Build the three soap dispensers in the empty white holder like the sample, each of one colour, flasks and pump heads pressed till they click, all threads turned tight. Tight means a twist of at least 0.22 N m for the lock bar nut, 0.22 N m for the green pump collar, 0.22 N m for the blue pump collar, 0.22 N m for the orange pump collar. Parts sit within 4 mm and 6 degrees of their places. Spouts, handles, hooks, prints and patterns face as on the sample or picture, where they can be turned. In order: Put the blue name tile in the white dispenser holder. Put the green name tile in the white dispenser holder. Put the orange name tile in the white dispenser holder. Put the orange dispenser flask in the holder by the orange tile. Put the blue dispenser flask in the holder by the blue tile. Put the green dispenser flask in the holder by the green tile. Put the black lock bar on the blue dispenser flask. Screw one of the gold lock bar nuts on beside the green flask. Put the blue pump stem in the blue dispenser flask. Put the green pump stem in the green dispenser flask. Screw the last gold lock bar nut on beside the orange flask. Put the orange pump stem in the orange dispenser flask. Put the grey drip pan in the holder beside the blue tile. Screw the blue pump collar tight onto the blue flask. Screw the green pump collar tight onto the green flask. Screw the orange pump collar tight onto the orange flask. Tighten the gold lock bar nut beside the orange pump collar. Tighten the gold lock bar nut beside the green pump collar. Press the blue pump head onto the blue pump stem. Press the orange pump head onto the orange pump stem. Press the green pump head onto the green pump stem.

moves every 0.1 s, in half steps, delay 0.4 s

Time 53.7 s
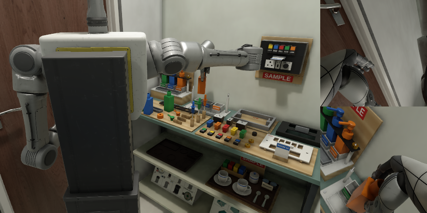C522 R571593595499600500531500595042t514522634i526580635m507580635r489546560e595541486 L367541471468410470594465506104t509510633i525388635m506387635r489387631e377629435

R544552490499522497500t502531491
R516540495501516498500t502531491
R502522496t502531491
Rt502531491
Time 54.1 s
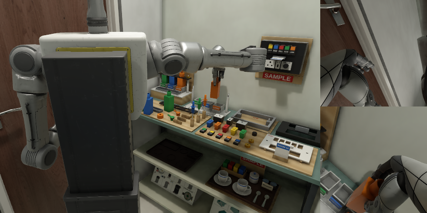C522 R592601592499600501553500585042t514522634i526580635m507580635r489546560e597542482 L367540471468410470594465506104t509510633i525388635m506387635r489387631e377629435

Rt502531491
Rt502531491
Rt502531491
Rt502531491
